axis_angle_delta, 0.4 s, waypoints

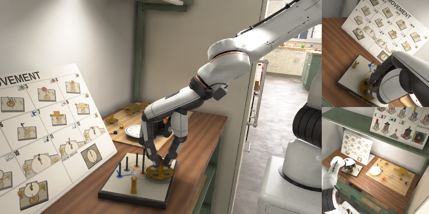R 434 369 70, -1 2 -100, 97 26 0, 3, tips 22 51 177, 34 74 178, 9 76 177, -14 58 88, -31 57 79. Camera 185 930 390, 40 -87 -29, -90 -44 7

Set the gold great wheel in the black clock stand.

position: -0.1 0.1 -0.8; rotation: -0.50 -0.20 0.84 1.0; gripper: 0.0; thumb: 0.0 0.4 -0.1; index: -0.1 -0.3 -0.1; middle: 0.0 0.0 0.1; ring: 0.0 0.0 0.1; little: 0.0 0.0 0.0
